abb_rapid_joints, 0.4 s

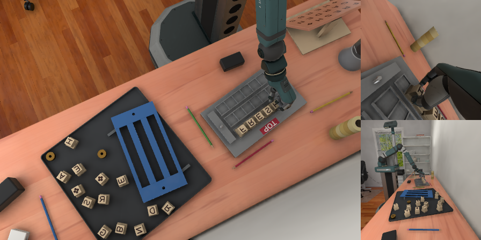R joints -92 53 99 -14 -18, 39 623 802, 18 12 -98, -27 96 6, 12, tips 15 28 124, 15 66 125, 6 43 70. Torso joints 637. Base. Camera 476 767 1849, -10 -22 -97, -90 44 0
MoveAbsJ [-91.6,52.9,98.8,-13.8,-17.6], vmax, fine, tool0;
g_MoveTo 11.6;
Set_thumb [14.6,28.0,123.9];
Set_index [15.2,65.7,125.2];
Set_middle [6.2,43.4,69.5];
Set_torso [636.9];
Set_base [0.0,0.0,0.0];

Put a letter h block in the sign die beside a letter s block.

MoveAbsJ [-91.5,53.2,98.5,-13.8,-17.6], vmax, fine, tool0;
g_MoveTo 18.0;
Set_thumb [14.6,23.7,124.1];
Set_index [15.1,70.1,125.6];
Set_middle [6.2,43.4,69.4];
